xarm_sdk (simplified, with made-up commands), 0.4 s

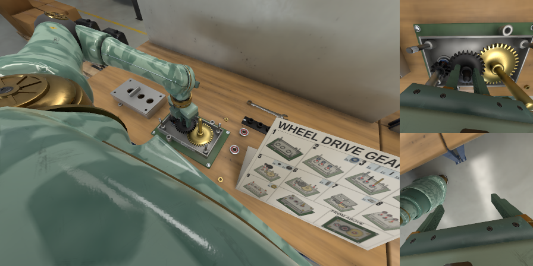R 120 -526 130, 0 -1 -100, 1 -100 1, 110. L 311 293 81, 1 1 -100, -9 -100 -1, 29. Base. Head 40 60. Camera 106 43 538, 38 32 -87, 64 -77 0
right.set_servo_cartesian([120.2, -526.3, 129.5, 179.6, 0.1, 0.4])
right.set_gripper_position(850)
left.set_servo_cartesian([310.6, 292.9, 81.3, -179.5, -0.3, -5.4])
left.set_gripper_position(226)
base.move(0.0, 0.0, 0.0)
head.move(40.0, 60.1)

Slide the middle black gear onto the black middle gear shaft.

right.set_servo_cartesian([120.0, -526.7, 129.5, 179.6, 0.1, 0.4])
left.set_servo_cartesian([310.5, 292.6, 82.9, -179.6, -0.2, -5.4])
left.set_gripper_position(311)
